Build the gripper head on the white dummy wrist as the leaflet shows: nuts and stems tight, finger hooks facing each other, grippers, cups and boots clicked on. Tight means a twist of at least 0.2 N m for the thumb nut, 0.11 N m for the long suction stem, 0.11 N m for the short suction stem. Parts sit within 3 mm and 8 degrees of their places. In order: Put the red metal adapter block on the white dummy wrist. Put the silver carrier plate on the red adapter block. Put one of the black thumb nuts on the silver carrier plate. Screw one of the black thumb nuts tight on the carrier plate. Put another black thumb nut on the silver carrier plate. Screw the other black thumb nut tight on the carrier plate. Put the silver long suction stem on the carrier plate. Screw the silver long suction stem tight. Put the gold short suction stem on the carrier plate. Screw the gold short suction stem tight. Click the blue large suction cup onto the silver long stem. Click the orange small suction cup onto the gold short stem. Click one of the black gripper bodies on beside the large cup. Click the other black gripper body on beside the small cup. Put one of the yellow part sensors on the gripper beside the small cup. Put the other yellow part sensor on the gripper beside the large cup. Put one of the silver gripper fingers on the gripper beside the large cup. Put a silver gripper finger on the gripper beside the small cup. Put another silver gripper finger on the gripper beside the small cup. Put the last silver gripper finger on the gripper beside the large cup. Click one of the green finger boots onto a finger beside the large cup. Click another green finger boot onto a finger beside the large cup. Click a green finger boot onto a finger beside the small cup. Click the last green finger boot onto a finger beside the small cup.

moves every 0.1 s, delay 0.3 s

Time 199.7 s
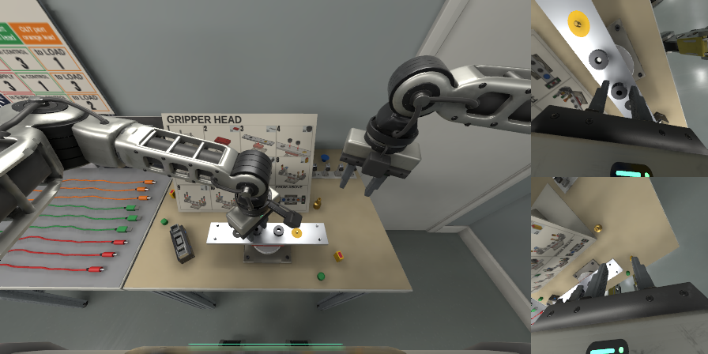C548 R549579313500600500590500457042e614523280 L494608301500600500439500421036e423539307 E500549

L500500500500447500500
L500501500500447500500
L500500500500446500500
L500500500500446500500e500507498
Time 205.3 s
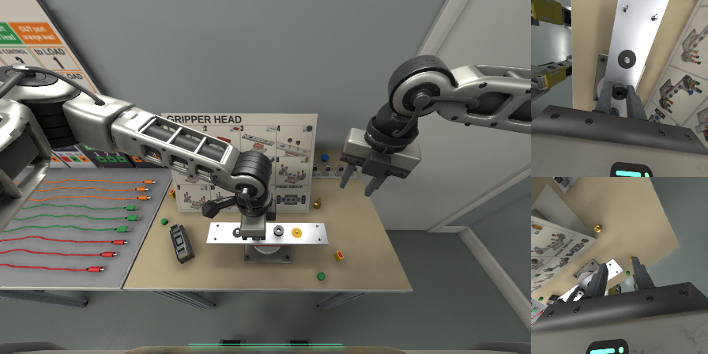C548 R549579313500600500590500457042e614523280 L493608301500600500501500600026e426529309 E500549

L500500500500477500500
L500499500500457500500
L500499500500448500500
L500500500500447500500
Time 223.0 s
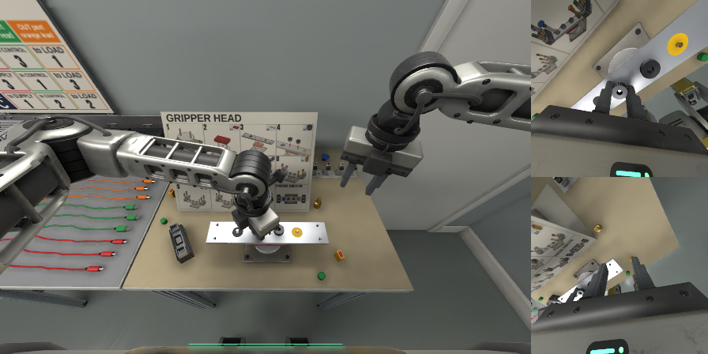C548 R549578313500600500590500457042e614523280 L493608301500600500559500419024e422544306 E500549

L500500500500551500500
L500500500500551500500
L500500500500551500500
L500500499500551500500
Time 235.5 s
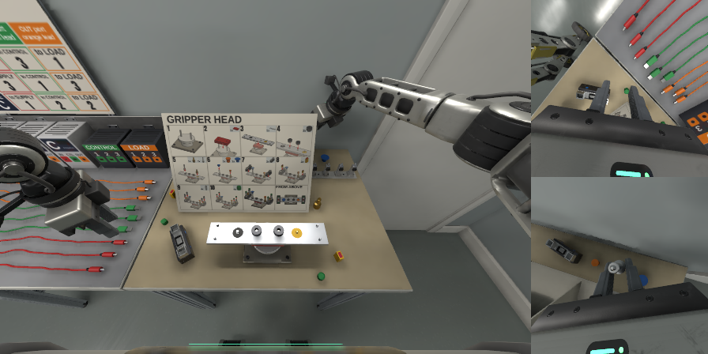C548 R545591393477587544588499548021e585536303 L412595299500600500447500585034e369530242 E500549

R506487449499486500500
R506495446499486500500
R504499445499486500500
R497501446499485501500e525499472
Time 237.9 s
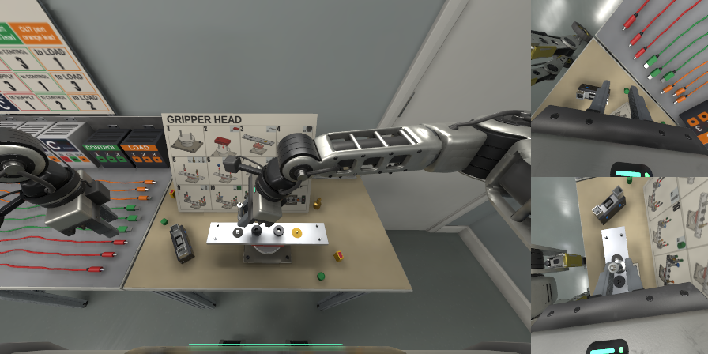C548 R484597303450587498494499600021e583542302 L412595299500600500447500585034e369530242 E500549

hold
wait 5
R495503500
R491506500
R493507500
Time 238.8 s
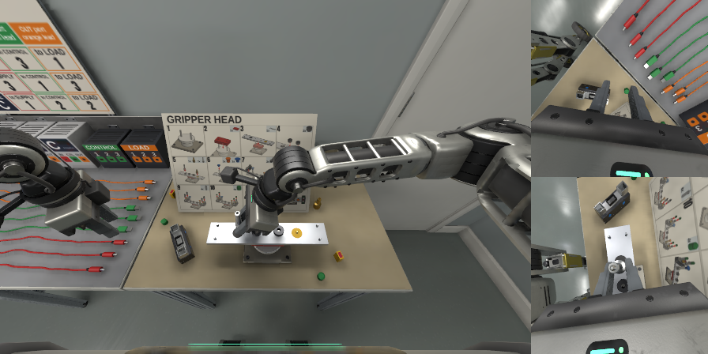C548 R483600301450587497494500600021e582544303 L412595299500600500447500585034e369530242 E500549

R498506500
R500505500
R500505500
R500504500
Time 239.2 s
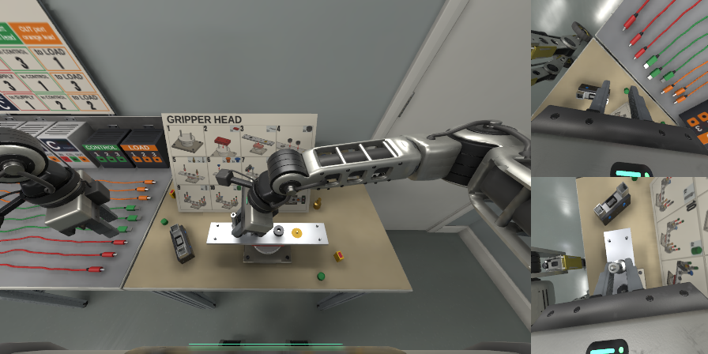C548 R481602301451587497494500600021e580546303 L412595299500600500447500585034e369530242 E500549

R500504500e500499500
R501503500
R500502500
hold
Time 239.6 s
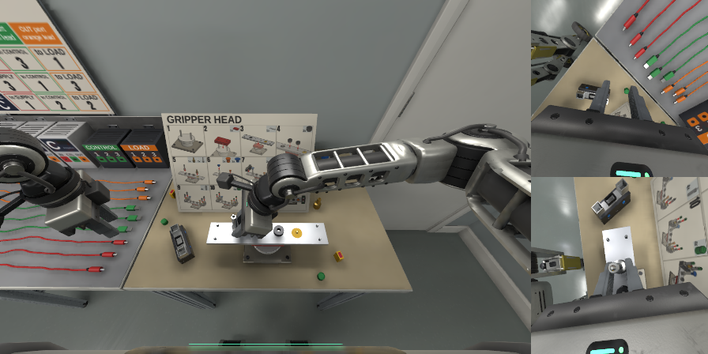C548 R481604301450587497494500600021e580547303 L412595299500600500447500585034e369530242 E500549

hold
hold
R500501500
R500502500
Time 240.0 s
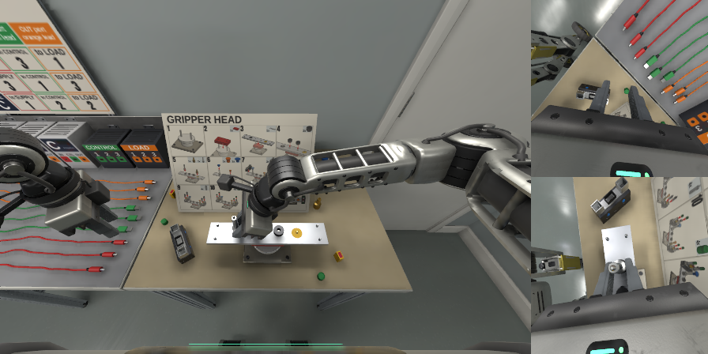C548 R481605301450587497494500600021e579547303 L412595299500600500447500585034e369530242 E500549

R500502500
hold
hold
hold
hold
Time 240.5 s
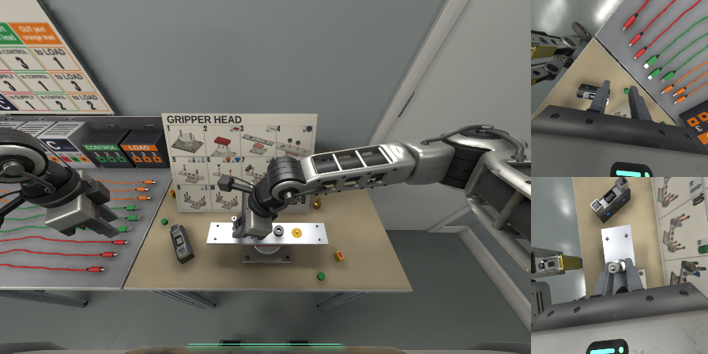C548 R481606301450587497494500600021e579547303 L412595299500600500447500585034e369530242 E500549

R500500500500500500515
R500500500500500500512
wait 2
R501501500500500495500
R501502500501500486500
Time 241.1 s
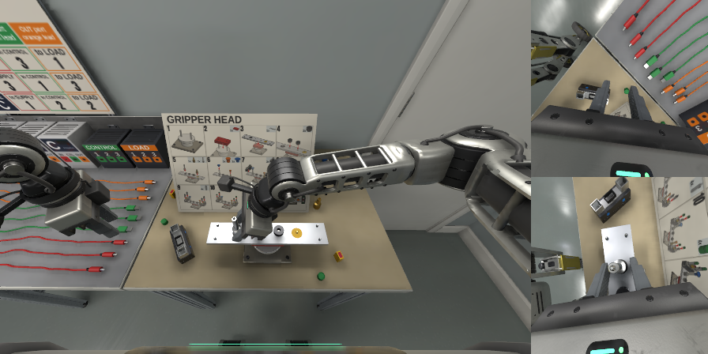C548 R481606301450587497494500600036e579547303 L412595299500600500447500585034e369530242 E500549

R500502500501500479500
R500502500501500477500
R501502500502500477500
R502501500502499477500
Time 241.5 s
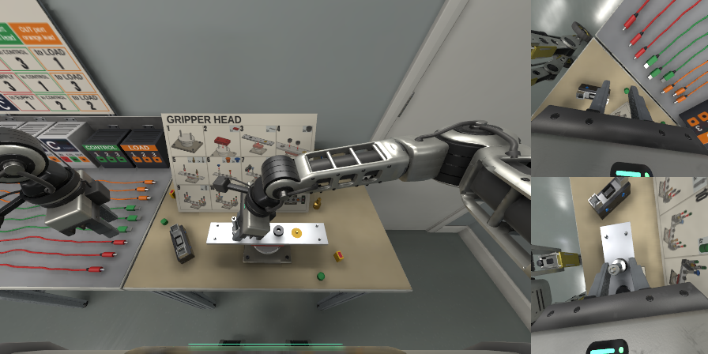C548 R481607301459591498494500600033e575545305 L412595299500600500447500585034e369530242 E500549

R501500500501499482500
R500499500501500491500
hold
hold
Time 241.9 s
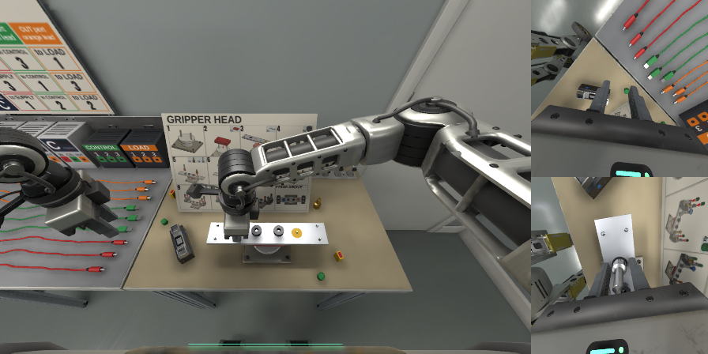C548 R481607301492600499493500600033e556539309 L412595299500600500447500585034e369530242 E500549

hold
R500501500500479500500
R500501500500459500500
R500500500500451500500
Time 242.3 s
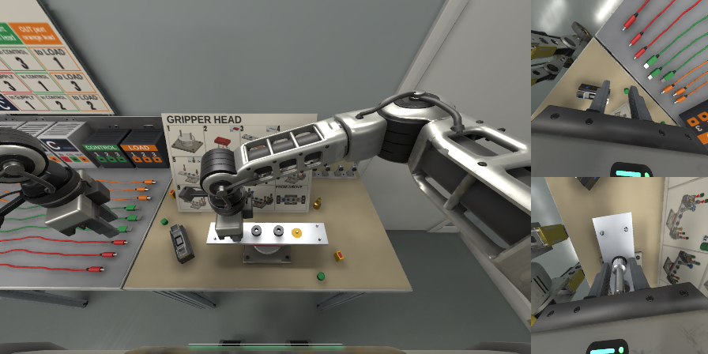C548 R481607301500600500493500600033e551537309 L412595299500600500447500585034e369530242 E500549

R500500500500450500500
R500500500499450500500
R500500500499450500500
R500500500500450500500
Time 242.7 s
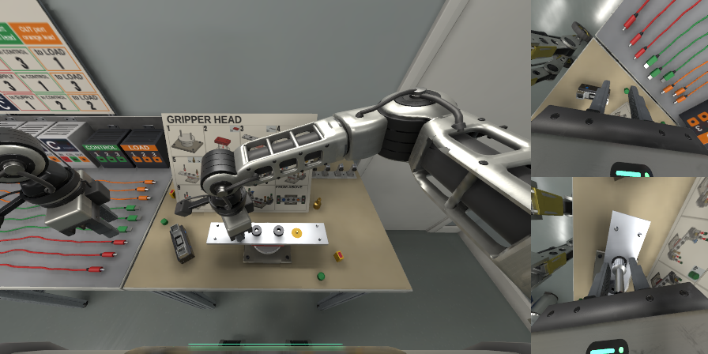C548 R481607301500600500448500585033e551536309 L412595299500600500447500585034e369530242 E500549

R500500500500450500500
R500500500500451500500
R500500500500451500500
R500500500500450500500
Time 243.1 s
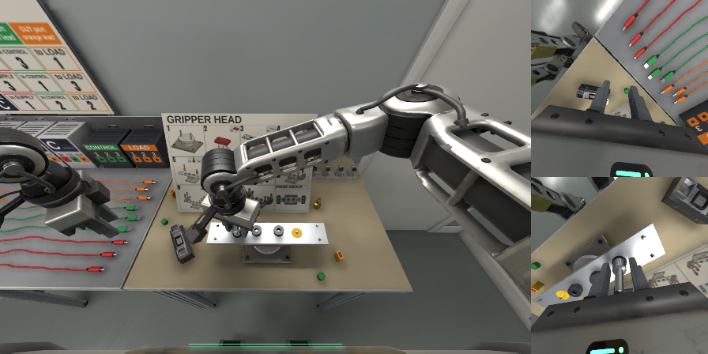C548 R481607301500600500404500526033e551534309 L412595299500600500447500585034e369530242 E500549

R500500500500450500500
R500500500500450500500
R500500500500454500500
R500500500500471500500
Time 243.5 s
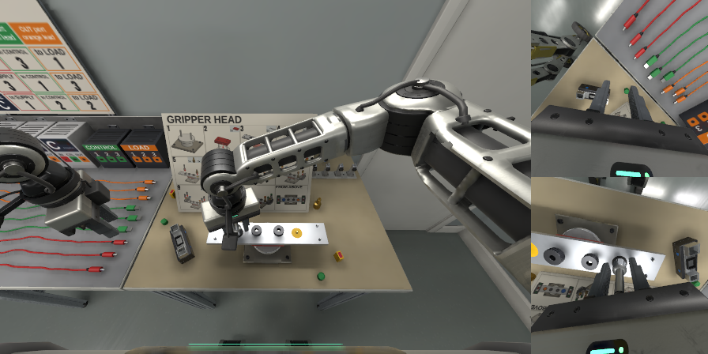C548 R481607301500600500411500454033e550533310 L412595299500600500447500585034e369530242 E500549

hold
R500500500500498500500
R500500500500500500467
hold
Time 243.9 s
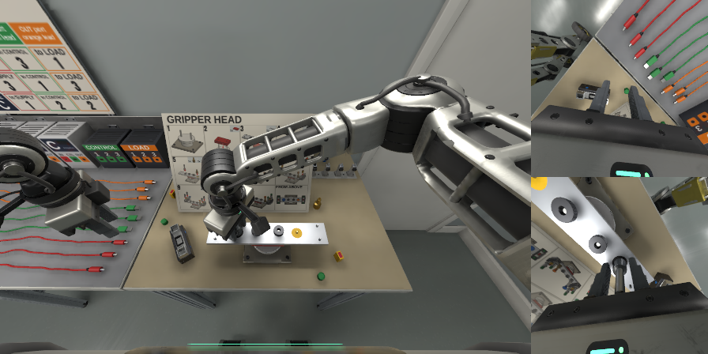C548 R481607301500600500455500411033e550532310 L412595299500600500447500585034e369530242 E500549

hold
hold
R500500500500504500500
R500500500500522500500
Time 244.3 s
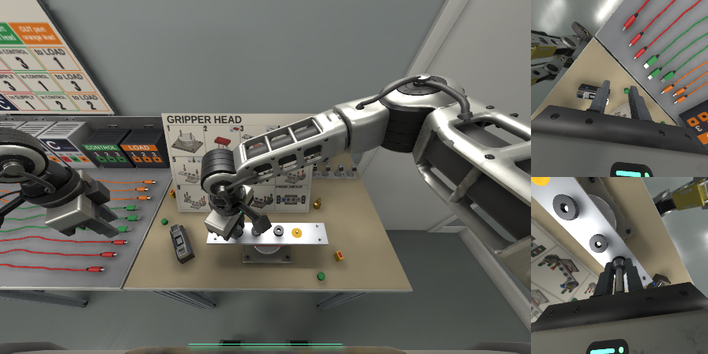C548 R481607301500600500456500410021e550532310 L412595299500600500447500585034e369530242 E500549

R500500500500541500500
R500500500500550500500e500499500
R500500500500552500500
R500500500500552500500
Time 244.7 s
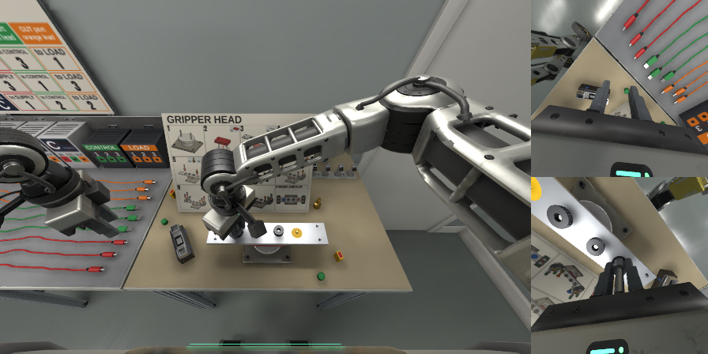C548 R481607301500600500437500422021e550532310 L412595299500600500447500585034e369530242 E500549

R500500500500552500500
R500500500500552500500
R500500500500552500500
R500500500500552500500
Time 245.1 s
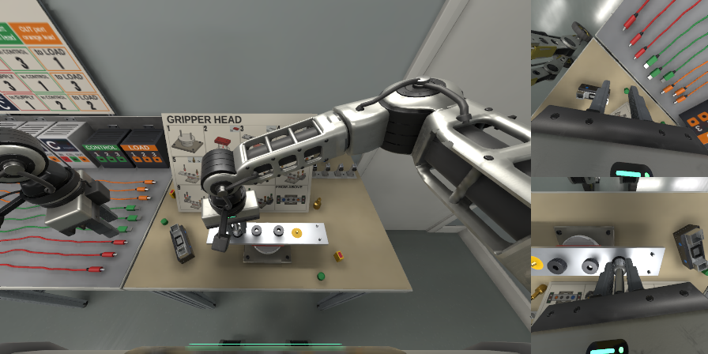C548 R481607301500600500401500489021e550533310 L412595299500600500447500585034e369530242 E500549

R500500500500552500500
R500500500500552500500
R500500500500552500500
R500500500500552500500
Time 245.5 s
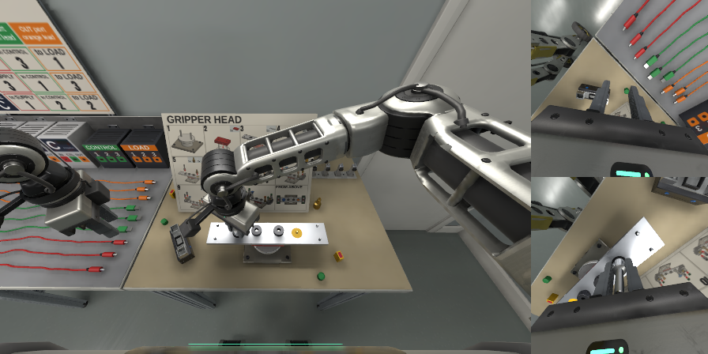C548 R481607301500600500421500562021e551535309 L412595299500600500447500585034e369530242 E500549

R500500500500552500500
R500500500500552500500
R500500500500552500500
R500500500500552500500
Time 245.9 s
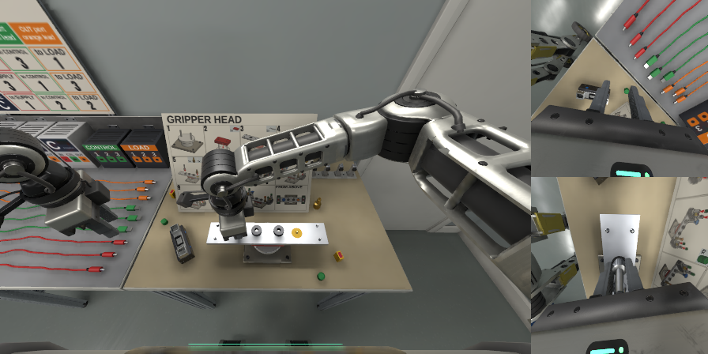C548 R481607301500600500488500599021e552537309 L412595299500600500447500585034e369530242 E500549

R500500500500552500500
R500500500500552500500
R500500500500552500500
R500500500500552500500e501503499
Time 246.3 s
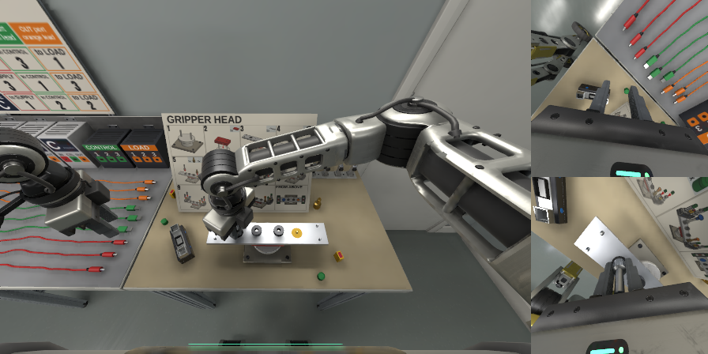C548 R481608301500600500561500579021e552539309 L412595299500600500447500585034e369530242 E500549

R500500500500552500500
R500500500500551500500
R500500500500552500500
R500500500500552500500
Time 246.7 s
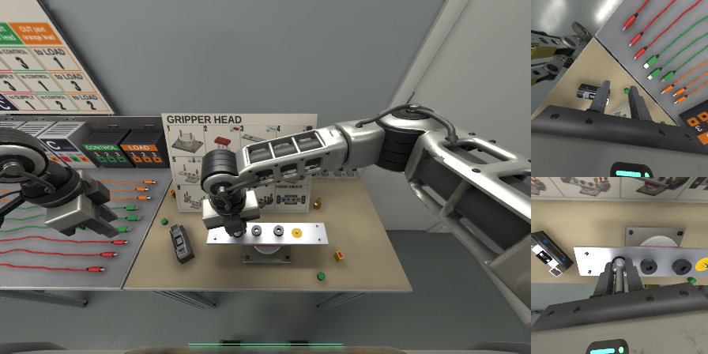C548 R481608301500600500599500513021e552542309 L412595299500600500447500585034e369530242 E500549

R500500500500552500500
R500500500500552500500
R500500500500548500500
R500500500500530500500
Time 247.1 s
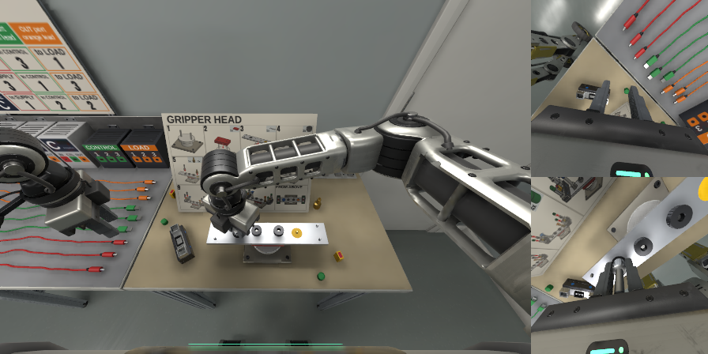C548 R481608301500600500580500440021e553545308 L412595299500600500447500585034e369530242 E500549

R500500500500511500500
hold
hold
R500500500500500500515
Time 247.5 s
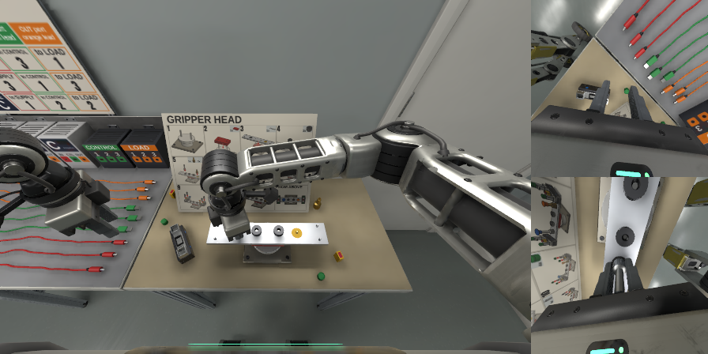C548 R481608301500600500536500407021e553548307 L412595299500600500447500585034e369530242 E500549

R500500500500500500512
hold
hold
R500500500500496500500
R500500500500477500500
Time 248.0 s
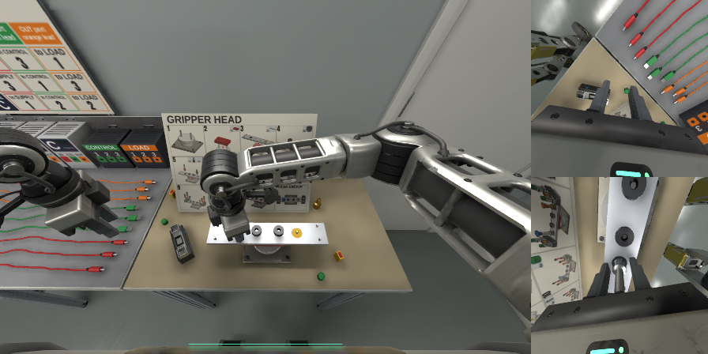C548 R481608301500600500536500407033e553548307 L412595299500600500447500585034e369530242 E500549

R500500500500457500500
R500500500500447500500
R500500500500445500500
R500500500500445500500
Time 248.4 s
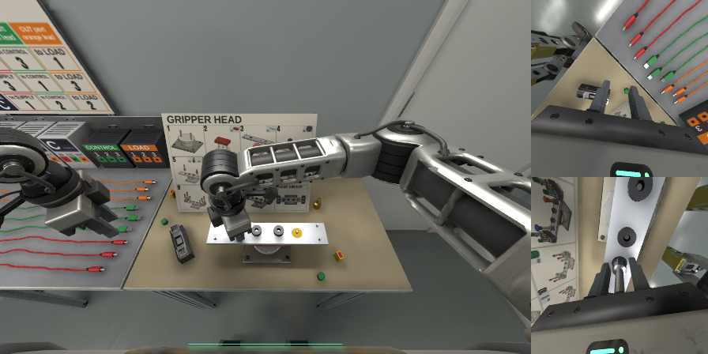C548 R481608301500600500549500413033e553547307 L412595299500600500447500585034e369530242 E500549

R500500500500445500500
R500500500500445500500
R500500500500446500500
R500500500500446500500
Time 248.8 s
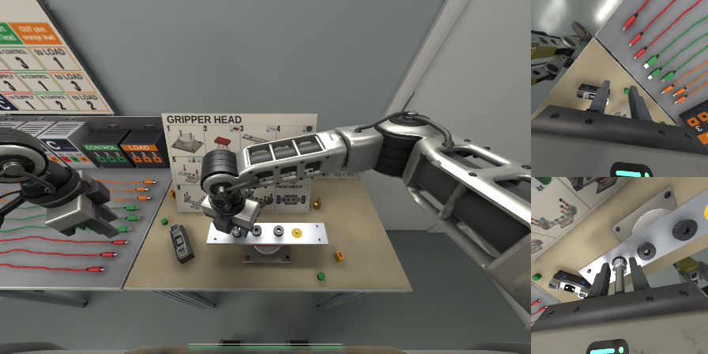C548 R481608301500600500597500475033e553544308 L412595299500600500447500585034e369530242 E500549

R499500500500445500500
R500500500500445500500
R500500500500445500500
R500500500499445500500
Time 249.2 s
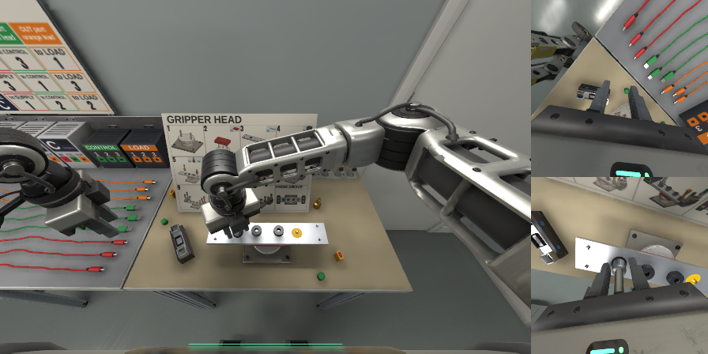C548 R482608301500600500585500553033e552541309 L412595299500600500447500585034e369530242 E500549

R500500500499445500500
R500499500500445500500
R500500500500446500500
R500500500500446500500
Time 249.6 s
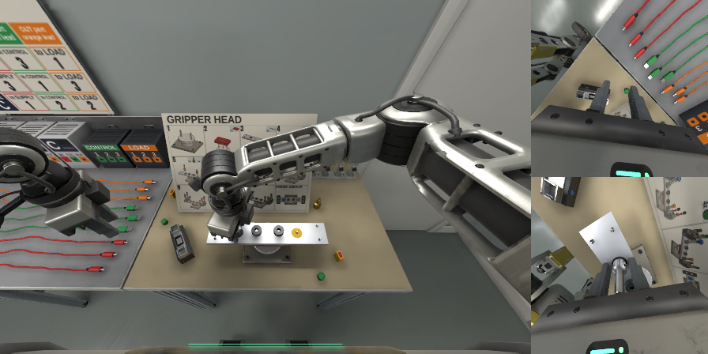C548 R481608301500600500518500598033e552538309 L412595299500600500447500585034e369530242 E500549

R500500500500445500500
R500500500500445500500
R500500500500445500500
R500500500500445500500
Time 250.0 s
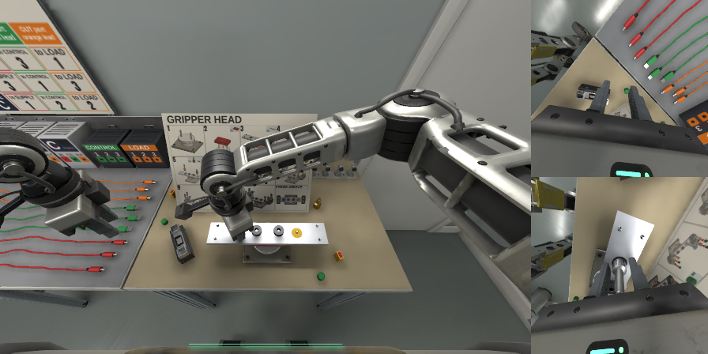C548 R481608301500600500440500580033e551536309 L412595299500600500447500585034e369530242 E500549

R500500500500445500500
R500500500500445500500
R500500500500445500500
R500500500500446500500
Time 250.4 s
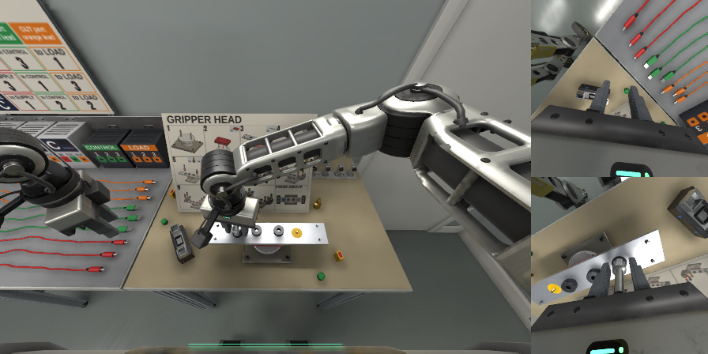C548 R481608301500600500401500511033e551534309 L412595299500600500447500585034e369530242 E500549

R500500500500446500500
R500500500500445500500
R500500500500448499500
R500500500500468499500
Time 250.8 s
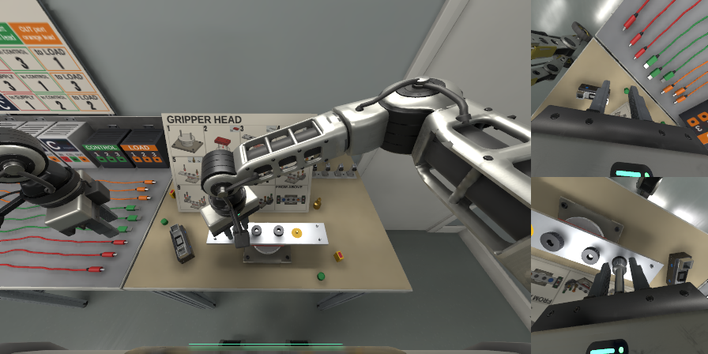C548 R481608301500600500424500434033e550533310 L412595299500600500447500585034e369530242 E500549

R500500500500489500500
hold
R500500500500500500467
hold
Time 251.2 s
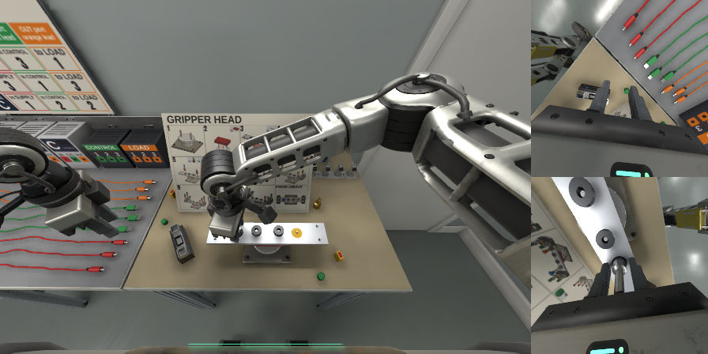C548 R481608301500600500483500401033e550532310 L412595299500600500447500585034e369530242 E500549

hold
hold
R500500500500504500500
R500500500500523500500
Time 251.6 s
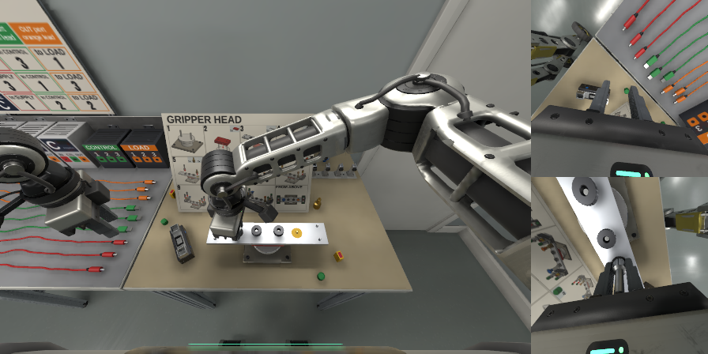C548 R481608301500600500485500401021e550532310 L412595299500600500447500585034e369530242 E500549

R500500500500544500500
R500500500500553500500e500500500
R500500500500555500500
R500500500500555500500
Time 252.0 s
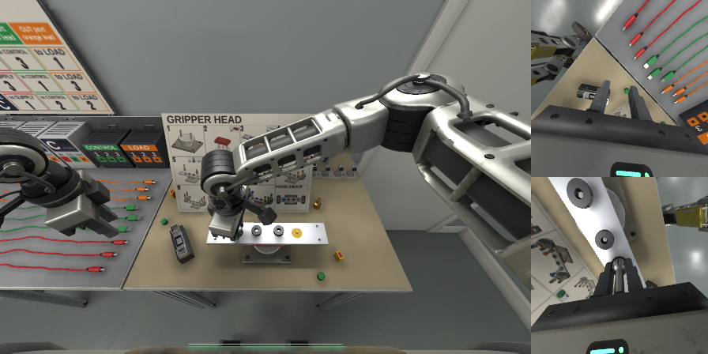C548 R481608301500600500471500404021e550532310 L412595299500600500447500585034e369530242 E500549

R500500500500555500500
R500500500500555500500
R500500500500555500500
R500500500500555500500
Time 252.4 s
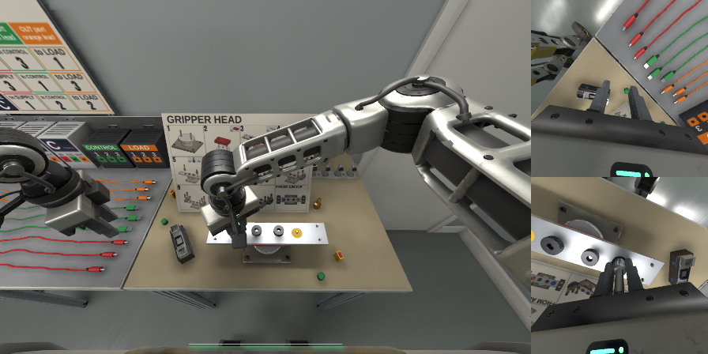C548 R481608301500600500410500455021e550533309 L412595299500600500447500585034e369530242 E500549

R500500500500556500500
R500500500500556500500
R500500500500555500500
R500500500500555500500
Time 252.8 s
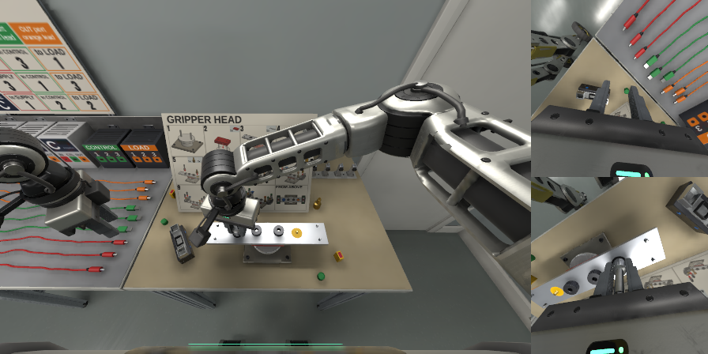C548 R481608301500600500407500536021e551534309 L412595299500600500447500585034e369530242 E500549

R500500500500555500500
R500500500500555500500
R500500500500555500500
R500500500500555500500e501501500
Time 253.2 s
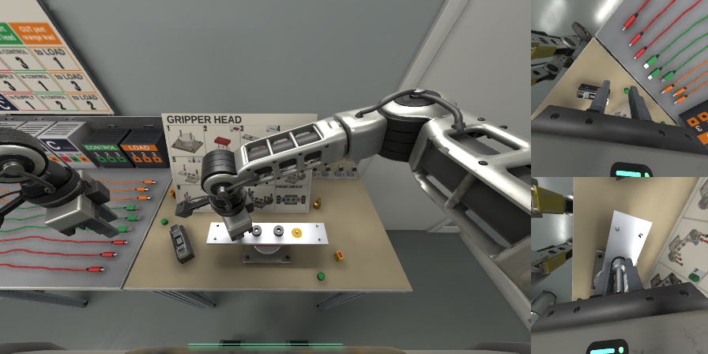C548 R481608301500600500463500593021e551537309 L412595299500600500447500585034e369530242 E500549

R500500500500555500500
R500500500500555500500
R500500500500555500500
R500500500500556500500
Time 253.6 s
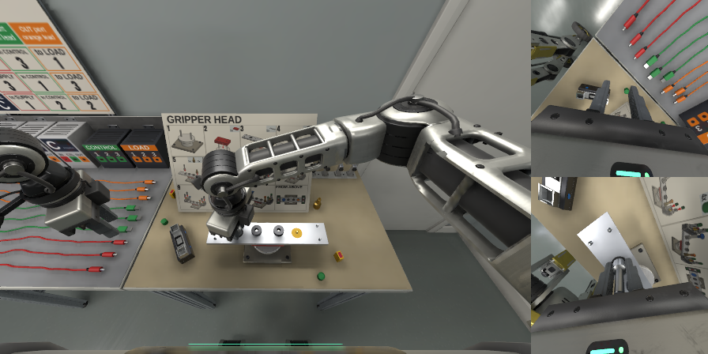C548 R481608301500600500543500590021e552538309 L412595299500600500447500585034e369530242 E500549

R500500500500556500500
R500500500500555500500
R500500500500555500500
R500500500500555500500
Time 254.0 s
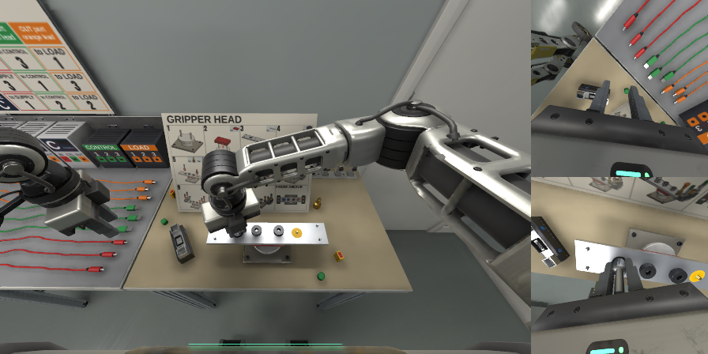C548 R481608301500600500596500529021e552541309 L412595299500600500447500585034e369530242 E500549

R500500500500555500500
R500500500500555500500
R500500500500551500500
R500500500500532500500
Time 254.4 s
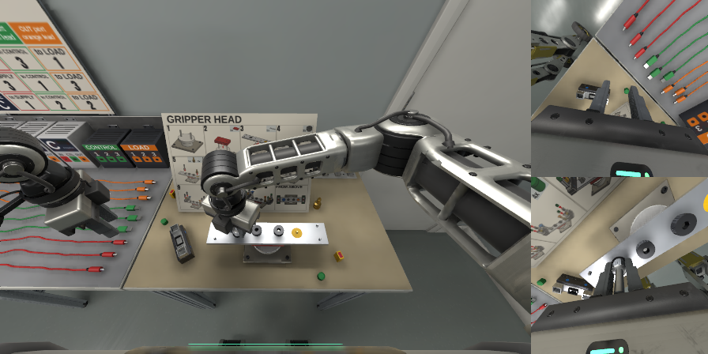C548 R481608301500600500586500449021e553545308 L412595299500600500447500585034e369530242 E500549

R500500500500512500500
hold
hold
R500500500500500500514
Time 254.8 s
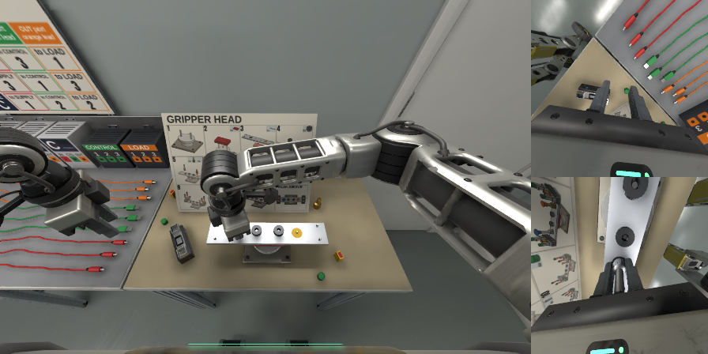C548 R481608301500600500535500406021e553548307 L412595299500600500447500585034e369530242 E500549

R500500500500500500512
hold
hold
R500500500500496500500
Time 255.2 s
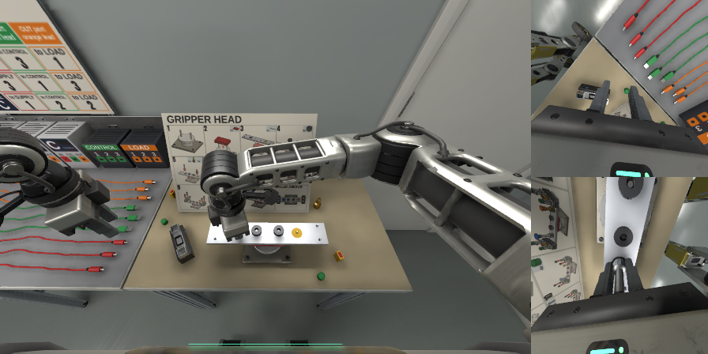C548 R481608301500600500532500405032e553548307 L412595299500600500447500585034e369530242 E500549

R500500500500477500500
R500500500500457500500
R500500500500447500500
R500500500500445500500
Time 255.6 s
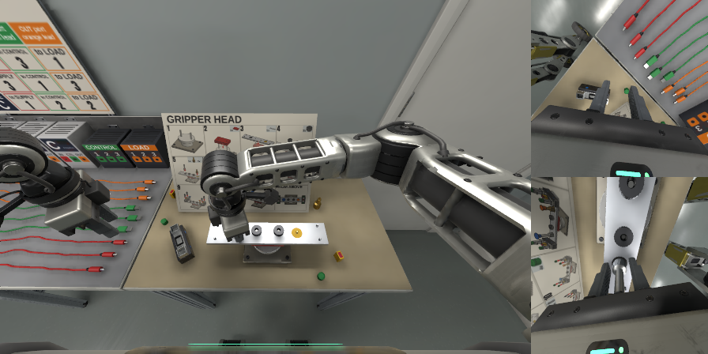C548 R481608301500600500535500406033e553548307 L412595299500600500447500585034e369530242 E500549

R500500500500445500500
R500500500500445500500
R500499500500445500500
R500500500500445500500
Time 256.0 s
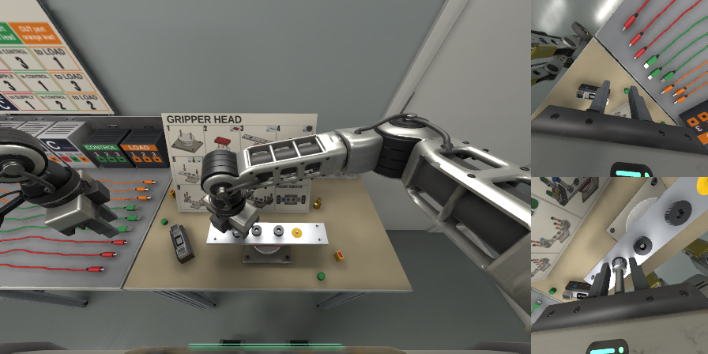C548 R481608301500600500588500453033e553545308 L412595299500600500447500585034e369530242 E500549

R500500500500445500500
R500500500500446500500
R500500500500446500500
R500500500500445500500
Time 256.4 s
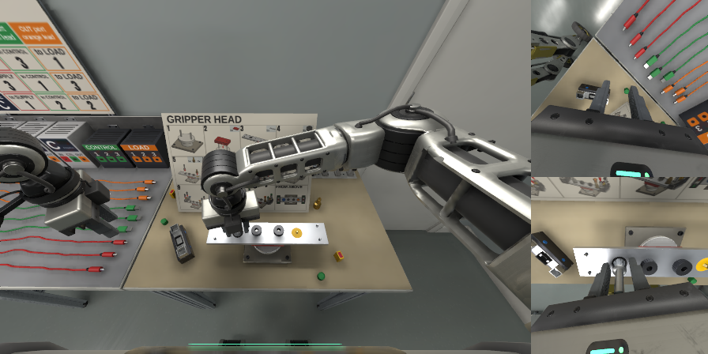C548 R482608301500600500595500533033e552541309 L412595299500600500447500585034e369530242 E500549

R500500500500445500500
R500500500500445500500
R500500500500445500500
R500500500500445500500
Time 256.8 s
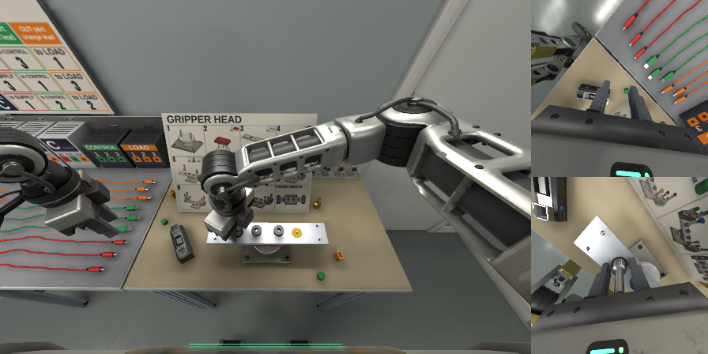C548 R481608301500600500541500591033e552539309 L412595299500600500447500585034e369530242 E500549

R500500500500445500500
R500499500500445500500
R500499500500446500500
R500500500500446500500
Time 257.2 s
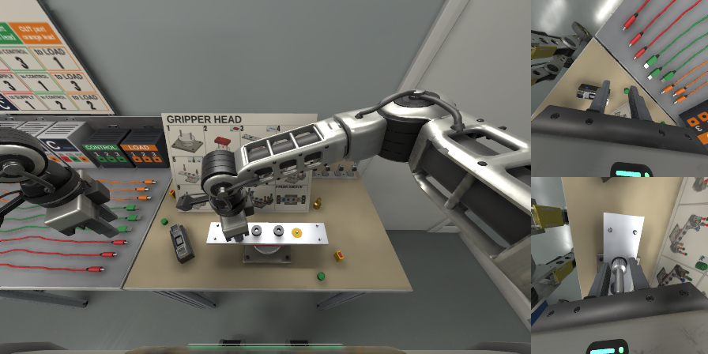C548 R481608301500600500461500592033e551536309 L412595299500600500447500585034e369530242 E500549

R500501500500445500500
R500500500500445500500
R500500500500445499500
R500500500500445499500
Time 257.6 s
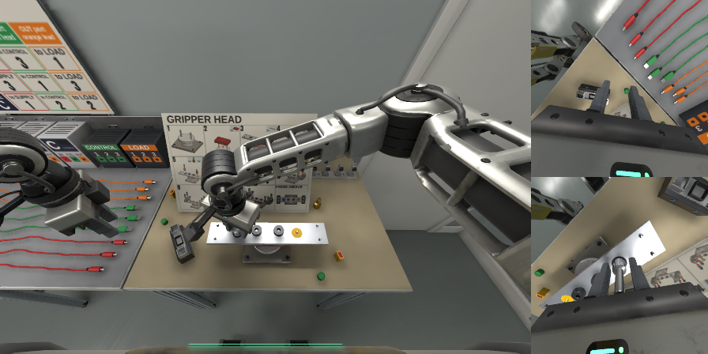C548 R481608301500600500406500534033e551534309 L412595299500600500447500585034e369530242 E500549

R500500500500445500500
R500500500500445500500
R500500500500446500500
R500500500500449500500
